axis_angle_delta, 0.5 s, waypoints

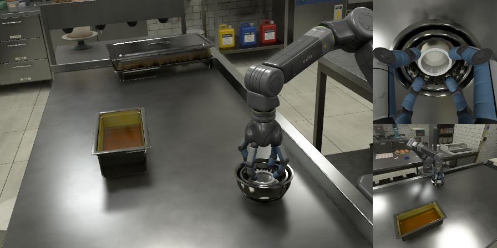R 431 -52 79, 1 0 -100, -62 78 0, 65, tips 0 -41 146, 40 0 147, 0 40 147, -40 -1 147. Camera 775 889 684, -14 -90 -42, -98 18 -7

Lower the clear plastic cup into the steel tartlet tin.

position: 0.0 0.0 8.9; rotation: -0.08 0.95 -0.29 0.1; gripper: 10.4; thumb: 0.0 -1.9 0.0; index: 2.0 0.0 0.0; middle: 0.0 2.0 0.0; ring: -2.0 0.1 0.0
